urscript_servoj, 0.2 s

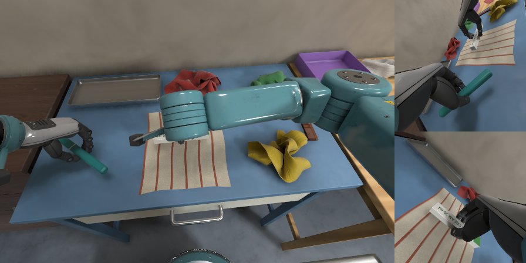R joints 85 14 -88 115 -142 100 -85, 464 7 854, 0 0 -100, 100 0 0, 18, tips 15 29 124, 20 61 125, 4 62 125. L joints 93 81 -94 132 70 -46 18, 428 253 864, 0 0 -100, -77 64 0, 16, tips 16 -30 124, 21 -61 125, 4 -61 125. Torso joints 219. Base. Head -6 54. Camera 176 -10 1263, 58 -6 -81, -10 -99 0
servoj([1.4899, 0.2408, -1.5355, 1.9994, -2.4866, 1.7420, -1.4881]) # right
rq_move(208) # right
set_thumb([0.015, 0.029, 0.124]) # right
set_index([0.020, 0.061, 0.125]) # right
set_middle([0.004, 0.062, 0.125]) # right
servoj([1.6292, 1.4095, -1.6429, 2.3106, 1.2213, -0.8014, 0.3056]) # left
rq_move(213) # left
set_thumb([0.016, -0.030, 0.124]) # left
set_index([0.021, -0.061, 0.125]) # left
set_middle([0.004, -0.061, 0.125]) # left
set_torso([0.219])
set_base([0.000, 0.000, 0.0000])
set_head([-0.1008, 0.9486])

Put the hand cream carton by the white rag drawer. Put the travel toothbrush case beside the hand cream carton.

servoj([1.4901, 0.2431, -1.5343, 2.0018, -2.4857, 1.7418, -1.4881]) # right
rq_move(248) # right
set_thumb([0.014, 0.038, 0.122]) # right
set_index([0.020, 0.056, 0.124]) # right
set_middle([0.004, 0.058, 0.124]) # right
servoj([1.6306, 1.4077, -1.6417, 2.3113, 1.2221, -0.8051, 0.3073]) # left
rq_move(253) # left
set_thumb([0.017, -0.039, 0.122]) # left
set_index([0.021, -0.054, 0.123]) # left
set_middle([0.004, -0.059, 0.124]) # left
set_base([0.000, 0.000, 0.0009])
